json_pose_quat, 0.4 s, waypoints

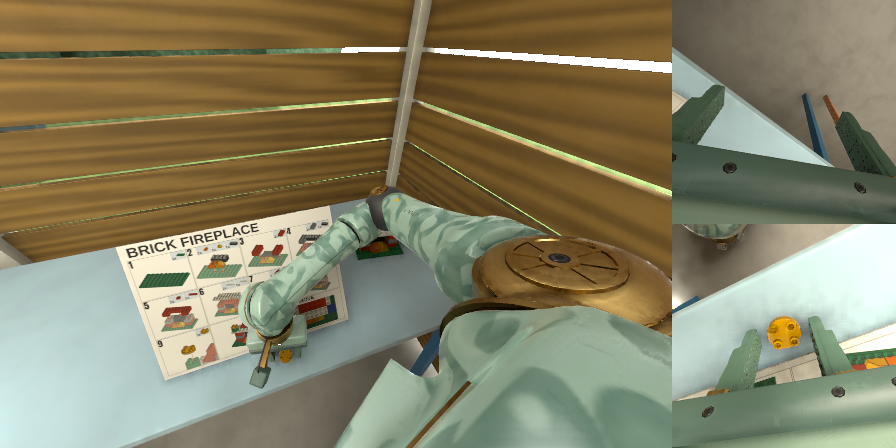R 376 -136 753, 0 1 -100, 65 76 1, 48. L 351 290 1009, 0 0 -100, 0 100 0, 110. Base. Head -48 40. Camera 154 -63 1309, 51 -57 -64, -74 -67 0
{"right": {"position": [0.376, -0.136, 0.753], "rotation": [0.000, 0.344, 0.939, 0.003], "gripper": 0.048}, "left": {"position": [0.351, 0.290, 1.009], "rotation": [0.002, -0.002, 1.000, 0.001], "gripper": 0.110}, "base": [0.000, 0.000, 0.000], "head": [-0.839, 0.699]}

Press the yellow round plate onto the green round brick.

{"right": {"position": [0.375, -0.136, 0.753], "gripper": 0.000}}
